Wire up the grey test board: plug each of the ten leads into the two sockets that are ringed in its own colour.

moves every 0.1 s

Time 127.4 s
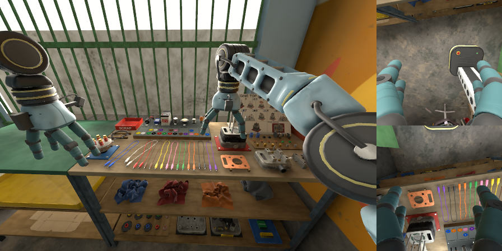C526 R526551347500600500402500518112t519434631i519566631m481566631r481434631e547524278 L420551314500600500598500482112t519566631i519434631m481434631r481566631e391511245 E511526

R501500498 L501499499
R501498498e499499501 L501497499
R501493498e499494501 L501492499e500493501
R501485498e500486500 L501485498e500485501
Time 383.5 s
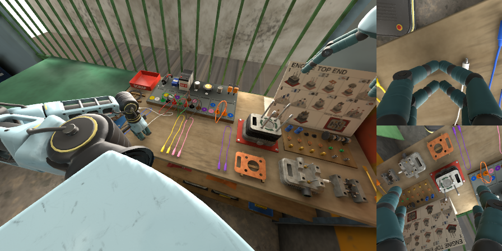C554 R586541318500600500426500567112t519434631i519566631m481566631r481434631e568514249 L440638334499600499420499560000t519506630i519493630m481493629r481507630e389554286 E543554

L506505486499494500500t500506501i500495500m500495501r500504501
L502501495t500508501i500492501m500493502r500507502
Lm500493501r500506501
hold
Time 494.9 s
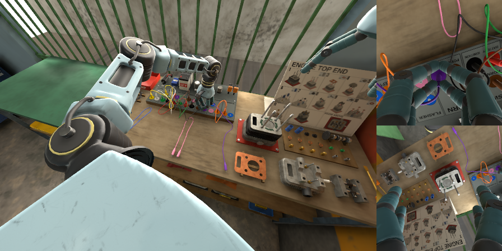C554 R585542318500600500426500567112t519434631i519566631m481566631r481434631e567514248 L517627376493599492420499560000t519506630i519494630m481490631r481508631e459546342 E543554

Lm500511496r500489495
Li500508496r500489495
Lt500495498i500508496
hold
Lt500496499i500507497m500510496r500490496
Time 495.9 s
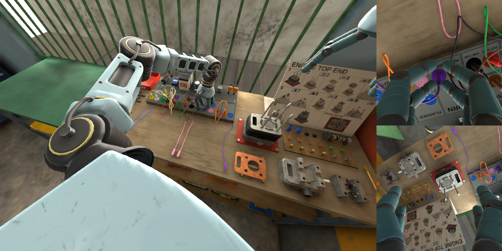C554 R585541318500600500426500567112t519434631i519566631m481566631r481434631e567513248 L517626376493599492420499560008t519512631i519488631m481487631r481512631e459546343 E543554

L500498499t500501500m500499500
L500497498
L500492498
L499485498
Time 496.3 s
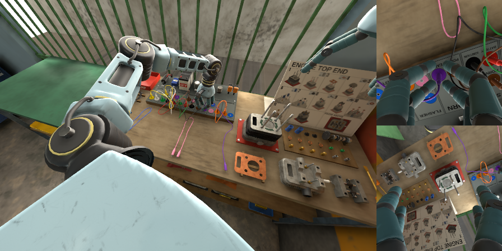C554 R585541318500600500426500567112t519434631i519566631m481566631r481434631e567513248 L517625376493599492420499560009t519513631i519487631m481487631r481513631e459546342 E543554

L501475492498499501500
L505465481495496503500
L511464466491492506500
L515473453487489509500
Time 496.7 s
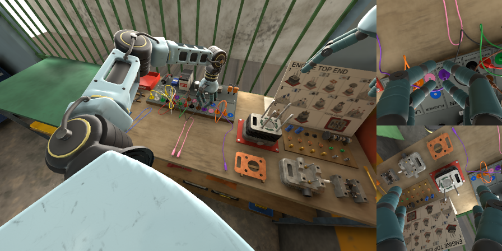C554 R585541318500600500426500567112t519434631i519566631m481566631r481434631e567513248 L519615370490598485417500555009t519513631i519487631m481487631r481513631e458542342 E543554

L517485444484487510500e523495498
L519494440482486510500
L519500439481485510500
L518504439480485509500
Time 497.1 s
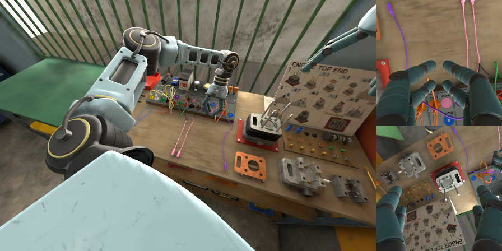C554 R585541318500600500426500567112t519434631i519566631m481566631r481434631e567514248 L525612350483592464409499541009t519513631i519487631m481487631r481513631e465541342 E543554

L518507439479484508500
L518510439479484507500
L518513439479484506500
L517515439479485505500
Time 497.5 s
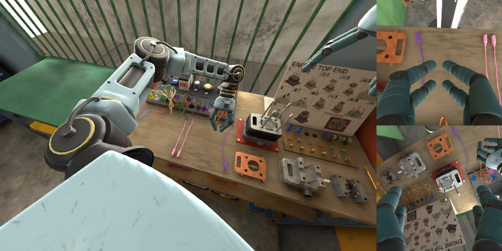C554 R585541318500600500426500567112t519434631i519566631m481566631r481434631e567514248 L530615332484581444404499527009t519513631i519487631m481487631r481513631e469546341 E543554

L517517439479485504500
L516518440479485503500
L515518444480485502500
L513516451482487501500
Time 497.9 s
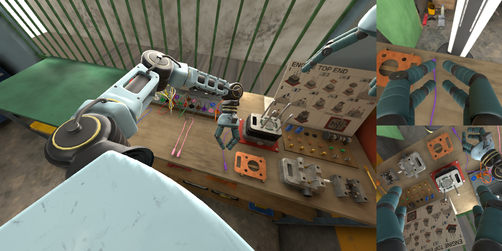C554 R585541318500600500426500567112t519434631i519566631m481566631r481434631e567514248 L537621311493563423400499508009t519513631i519487631m481487631r481513631e471554341 E543554

L509512464487490501500
L505507479
L502503491497497500500
hold
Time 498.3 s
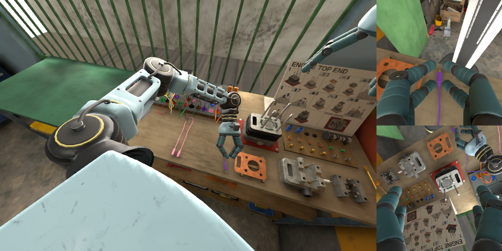C554 R585541318500600500426500567112t519434631i519566631m481566631r481434631e567514248 L539623304498556417400499502009t519513631i519487631m481487631r481513631e471559340 E543554

hold
hold
L499514496493499500500
L499528494485498500500
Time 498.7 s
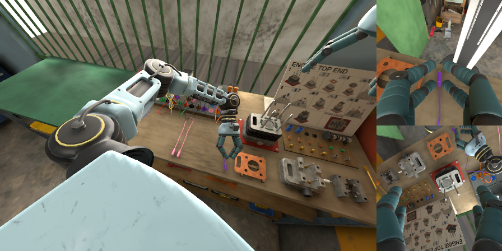C554 R585541318500600500426500567112t519434631i519566631m481566631r481434631e567514249 L539625303499553415400499501009t519513631i519487631m481487631r481513631e471560340 E543554

L499535493479498500500
L499531494478499500500
L499522495481500500500
L499513496486500499500
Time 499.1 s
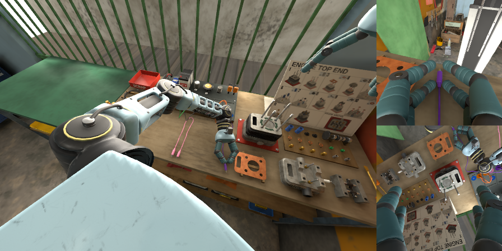C554 R585541318500600500426500567112t519434631i519566631m481566631r481434631e567514248 L538635302500531405400499500009t519513631i519487631m481487631r481513631e477574335 E543554

L499506496492499499500
hold
hold
hold
L500500499
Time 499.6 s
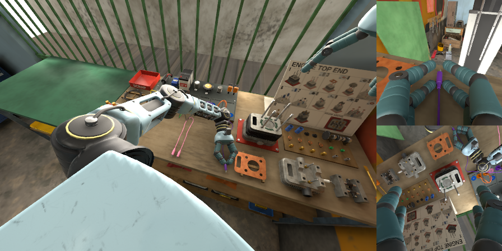C554 R585541318500600500426500567112t519434631i519566631m481566631r481434631e567514248 L538636301501526403400500499009t519513631i519487631m481487631r481513631e479577333 E543554

L500501499500501501500t500495500i500505500m500505500r500494500
L500501499
Lt500495500i500505500m500505500r500494500
Lt500495500i500505500m500501500r500499500
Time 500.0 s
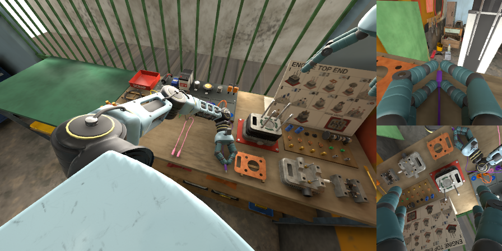C554 R585541318500600500426500567112t519434631i519566631m481566631r481434631e567514248 L538636301500526403400499500000t519508631i519492631m481490632r481510632e480578332 E543554

Lt500498499i500503499m500505498r500495498
L500501499t500496497i500508496m500510496r500490495
L500502499i500506496m500508496r500491496
Lt500499499i500503498m500505498r500494498
